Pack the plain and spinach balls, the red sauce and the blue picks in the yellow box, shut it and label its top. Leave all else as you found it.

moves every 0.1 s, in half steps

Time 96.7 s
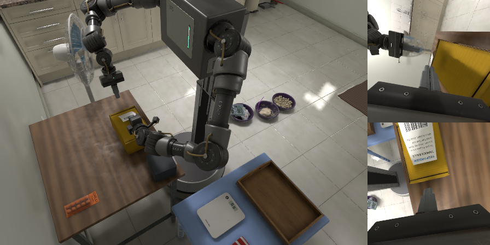C550 R421720475518594471415500447000e390642551 L443718439450534580518594471000e531671358

R503504492502500500500 L498510500
R510510481504500502500 L500518498
R523520460507500505500 L502528496502498502500
R535528442511500507500 L503532492
R545536425515500510500e515518367 L503536492500500500500
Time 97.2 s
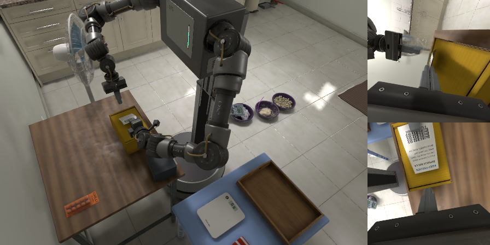C550 R426724466515596477415500447000e390645539 L443723438449533580517594472000e532673360

R547540419515500510500 L503536490
R542540428513500508500 L505538491494500497500e494500501
R532536447509500507500 L507538493493500495500
R517532472506500505500 L505530494493500495500
R507530493 L504524496496500498500
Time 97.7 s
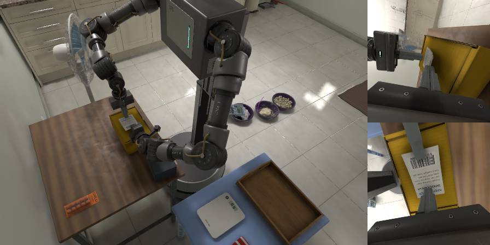C550 R434733452509598485415500447000e397649513 L444731436451537579520593469000e530674361

R500524500 L502514496
R500518500
L500500500
R500504500
hold
